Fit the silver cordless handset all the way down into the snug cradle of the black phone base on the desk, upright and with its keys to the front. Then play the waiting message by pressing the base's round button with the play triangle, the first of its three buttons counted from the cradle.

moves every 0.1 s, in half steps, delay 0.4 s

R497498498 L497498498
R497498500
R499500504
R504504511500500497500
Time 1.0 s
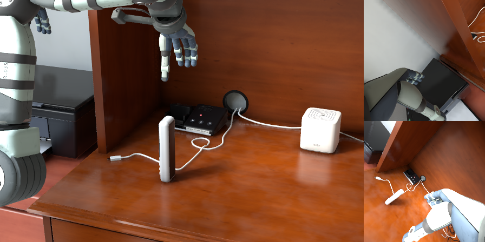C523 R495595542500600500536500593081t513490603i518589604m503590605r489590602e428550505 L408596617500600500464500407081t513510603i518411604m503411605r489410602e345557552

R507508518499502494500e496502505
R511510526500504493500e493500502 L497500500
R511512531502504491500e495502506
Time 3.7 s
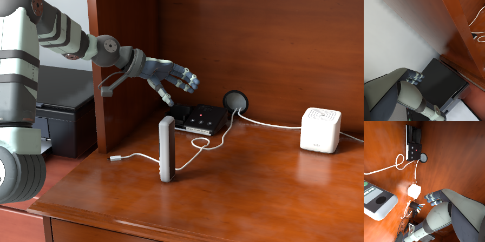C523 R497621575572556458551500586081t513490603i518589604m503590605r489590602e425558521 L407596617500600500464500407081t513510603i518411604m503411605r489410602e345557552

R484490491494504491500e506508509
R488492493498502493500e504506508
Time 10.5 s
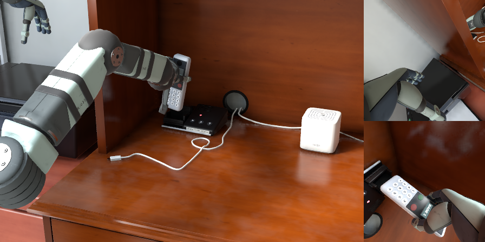C523 R499632640567538564436486575033t513517604i518565605m504559604r490562601e458583535 L408596617500600500464500407081t513510603i518411604m503411605r489410602e345557552

hold
R498500516499498502500
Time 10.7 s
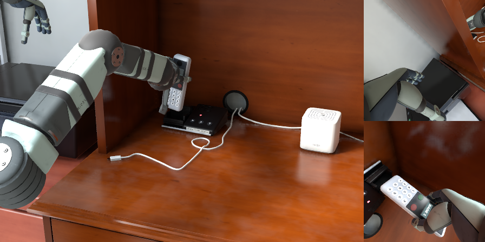C523 R499632641567538564436486575033t513517604i518565605m504559604r490562601e458583535 L408596617500600500464500407081t513510603i518411604m503411605r489410602e345557552

R499504534
R499508547499496502500
R500510553500496503500
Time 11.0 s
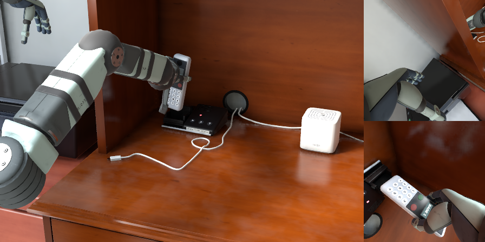C523 R499632641567538564436486575033t513517604i518565605m504559604r490562601e458584535 L408596617500600500464500407081t513510603i518411604m503411605r489410602e345557552

R501518536500498503500
R499522514
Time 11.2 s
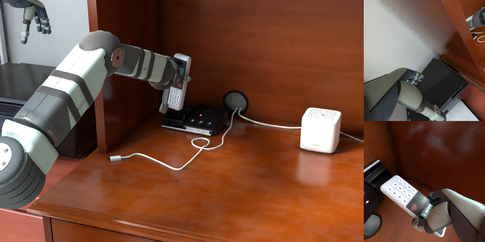C523 R499632643566539564435486575033t513517604i518565605m504559604r490562601e459588537 L408596617500600500464500407081t513510603i518411604m503411605r489410602e345557552

R498518503500500500500m500497499
R497514500
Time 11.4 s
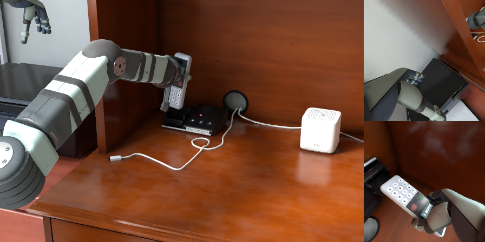C523 R500634649565539565434486574033t513517604i518565605m504559604r490562601e459596541 L408596617500600500464500407081t513510603i518411604m503411605r489410602e345557552

R497508500
R497502498
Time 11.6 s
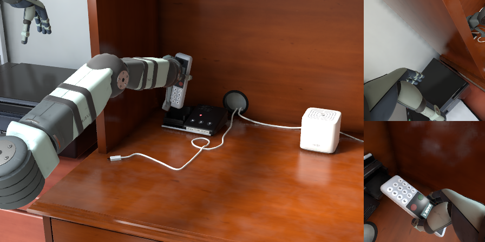C523 R500637653564540565434485574033t513517604i518565605m504559604r490562601e460600542 L408596617500600500464500407081t513510603i518411604m503411605r489410602e345557552

hold
hold
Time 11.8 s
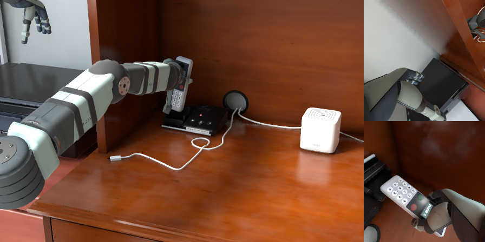C523 R500639654564540565434485574032t513517604i518565605m504559604r490562601e460603543 L408596617500600500464500407081t513510603i518411604m503411605r489410602e345557552

hold
hold
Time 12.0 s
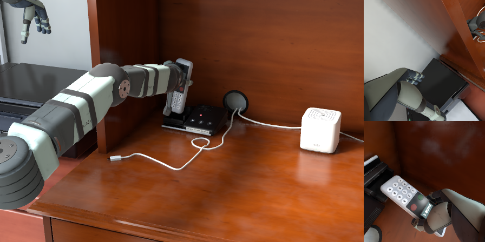C523 R500640654564540565434485574032t513517604i518565605m504559604r490562601e460603543 L408596617500600500464500407081t513510603i518411604m503411605r489410602e344557552

hold
R496494495
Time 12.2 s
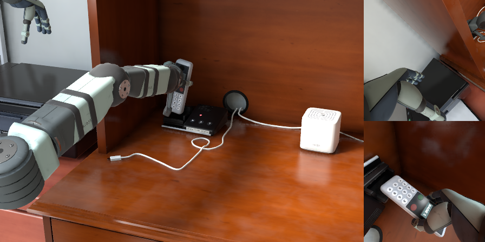C523 R500640654564540565434485574032t513517604i518565605m504559604r490562601e460603543 L408596617500600500464500407081t513510603i518411604m503411605r489410602e344557552

hold
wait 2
R506504499497500500500
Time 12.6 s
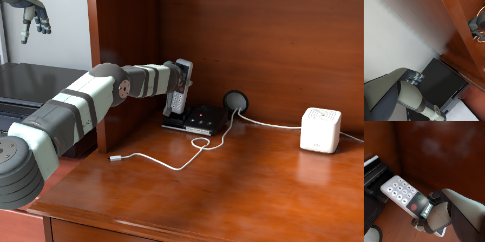C523 R500640654564540565434485574032t513517604i518565605m504559604r490562601e460603543 L408596617500600500464500407081t513510603i518411604m503411605r489410602e345557552

R513508500496500499500
R503514502492500494500
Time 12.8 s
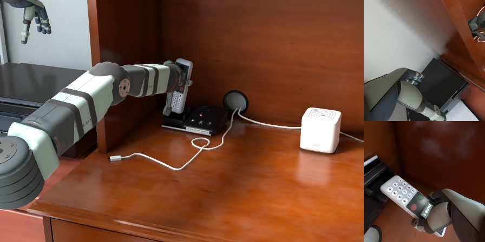C523 R500639654564540565434485574032t513517604i518565605m504559604r490562601e460602543 L408596617500600500464500407081t513510603i518411604m503411605r489410602e345557552

R488516506488500489500
R481520505488498486500
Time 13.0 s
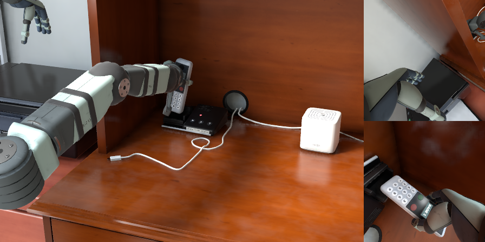C523 R500640654564540565434485574032t513517604i518565605m504559604r490562601e460604543 L408596617500600500464500407081t513510603i518411604m503411605r489410602e345557552

R480518503488498486500
R481518498491498488500
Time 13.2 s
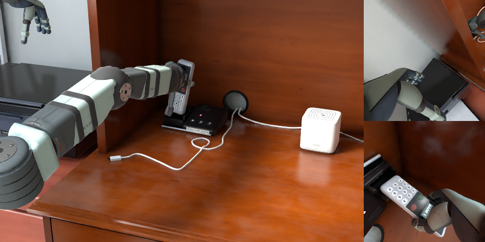C523 R502641654565541564434488574032t513517604i518565605m504559604r490562601e460607544 L408596617500600500464500407081t513510603i518411604m503411605r489410602e345557552

R488512496496500492500
hold
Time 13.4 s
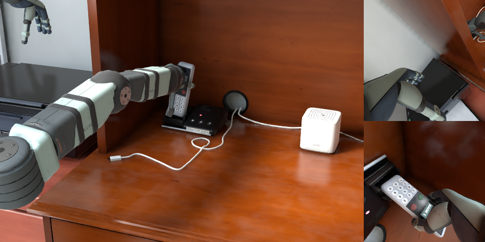C523 R501643655566541562434494575032t513517604i518565605m503559604r490562601e459608545 L408596617500600500464500407081t513510603i518411604m503411605r489410602e345557552

hold
hold
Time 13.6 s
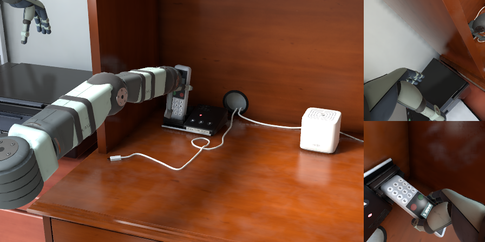C523 R499646656568541561433501574032t513517604i518565605m503559604r490562601e457609546 L408596617500600500464500407081t513510603i518411604m503411605r489410602e345557552

Rt503518496i499487498
Rt501506499i500495500m500499500r500499500
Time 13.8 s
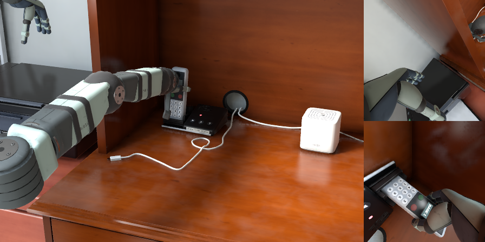C523 R498646656569539561433503574032t512517604i518565605m503559604r490562602e456608546 L407596617500600500464500407081t513510603i518411604m503411605r489410602e345557552

Rt500499500i500500501m500501500r500501500
Ri501500500
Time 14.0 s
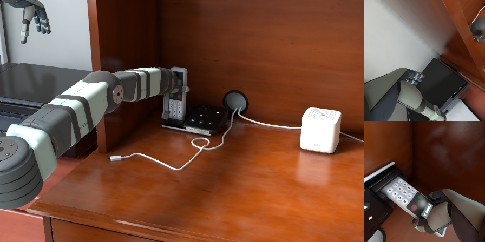C523 R498646656569539561433503574032t512517604i518565605m503559604r490562602e456608546 L407596617500600500464500407081t513510603i518411604m503411605r489410602e345557552

Ri501500500m500501500r500501500
Rt501500500i500500499m500501500r500501500
Rt501498500i500502500m500503500r500504500
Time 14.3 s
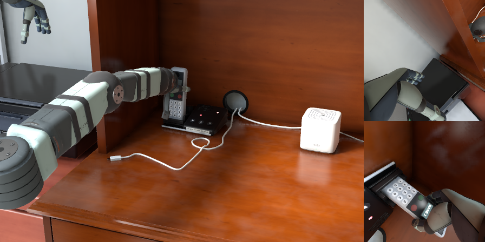C523 R498647656569539561433503574035t511516604i518567605m503559604r489562602e456608546 L407596617500600500464500407081t513510603i518411604m503411605r489410602e345557552

R498500496t501492500i500506500m500508501r500507500
Rt501489500i500511500m500512501r500510500
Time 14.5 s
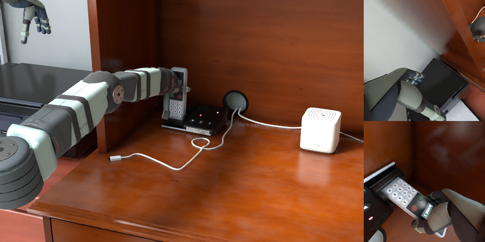C523 R498647656569540561433503574037t511515604i518568605m503560604r489563602e456608546 L408596617500600500464500407081t513510603i518411604m503411605r489410602e345557552

Rt501488500i499515499m500514501r500511500
Rt500489500i499511500m500513500r500511500
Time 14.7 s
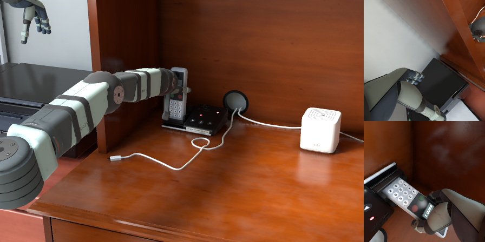C523 R498647656569540561433503574038t512515604i518569605m503561604r489564602e456609546 L408596617500600500464500407081t513510603i518411604m503411605r489410602e345557552

Ri500504500m500509500
Ri500498500
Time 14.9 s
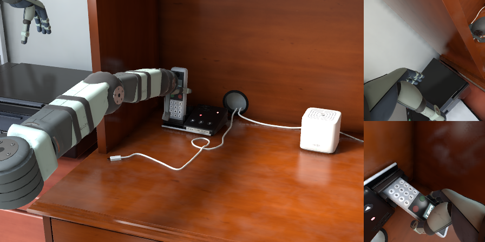C523 R498648656569540561433503574049t512509604i518574605m503567605r489570602e456609546 L408596617500600500464500407081t513510603i518411604m503411605r489410602e345557552

Ri500496500
R494496495r500501500
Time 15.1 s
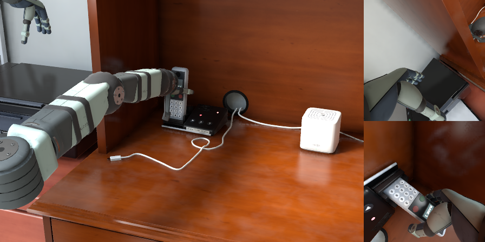C523 R498647656569540561433503574065t513502604i518583605m503576605r489577602e456609546 L408596617500600500464500407081t513510603i518411604m503411605r489410602e345557552

R481486488t500496500i500503500m500504500r500504500
R467476477t501493500i500504501m500507501r500506500
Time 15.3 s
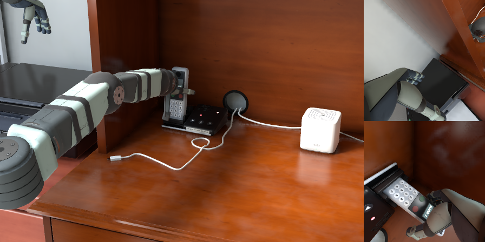C523 R498647656569540561433503574070t512499604i518583605m503580605r489580602e456609546 L408596617500600500464500407081t513510603i518411604m503411605r489410602e345557552

R455470463r500506500e479418484
R455472451500502503500i500503500m500504500r500504500
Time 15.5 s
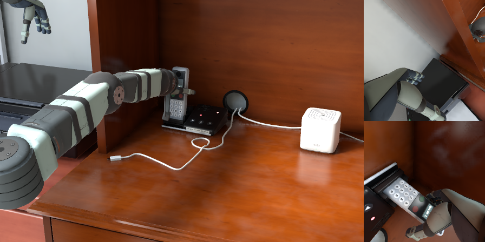C523 R498647656569540561433503574070t512498604i518581605m503581605r489581602e456608546 L408596617500600500464500407081t513510603i518411604m503411605r489410602e345557552

R473478447501510516500t500499500
R493486447503520530500
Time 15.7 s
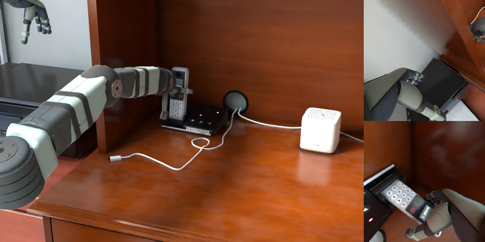C523 R495645654569540561433503574077t512495604i518584605m503584605r489584602e454600546 L408596617500600500464500407081t513510603i518411604m503411605r489410602e345557552

R507490458505528544500
R515494471504532551500
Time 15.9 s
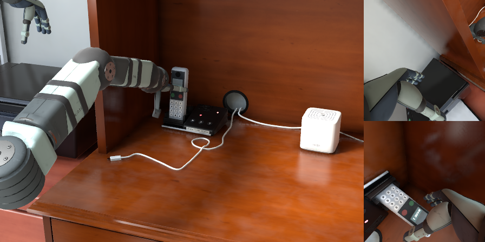C523 R490642648569540561433502574081t513491604i518586605m503587606r489587602e451590542 L407596617500600500464500407081t513510603i518411604m503411605r489410602e345557552

R520494477505536554500
R520494477506536555500
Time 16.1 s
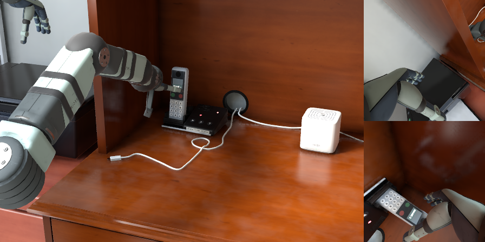C523 R489641642568547556439494579081t513491604i518587605m503588605r489588602e451583539 L407596617500600500464500407081t513510603i518411604m503411605r489410602e345557552

R518494476506536555500
R521492476506536555500
